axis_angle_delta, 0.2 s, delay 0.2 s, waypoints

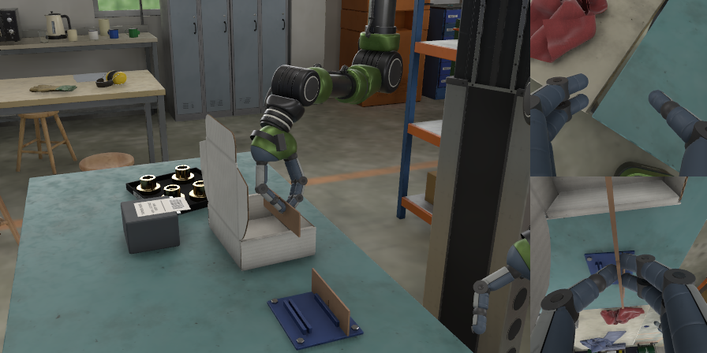R 499 -66 143, 6 38 -92, -97 25 3, 0, tips 0 -7 145, 12 8 146, -12 8 146. L 478 388 99, 69 8 -71, 16 -99 4, 62, tips 0 40 145, 12 -39 147, -12 -39 147. Base. Camera 1099 670 562, -56 -75 -36, -80 60 -1

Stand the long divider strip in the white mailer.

right position: -2.8 -9.9 -1.4; rotation: -0.30 0.81 0.51 0.7; thumb: 0.0 1.1 -0.6; index: 0.0 -0.9 -0.4; middle: 0.0 -0.9 -0.4
left position: 0.0 0.0 0.0; rotation: 0.81 -0.39 0.43 0.1; gripper: 6.2; thumb: 0.0 0.0 0.0; index: 0.0 0.0 0.0; middle: 0.0 0.0 0.0
base: 0.0 0.0 0.0
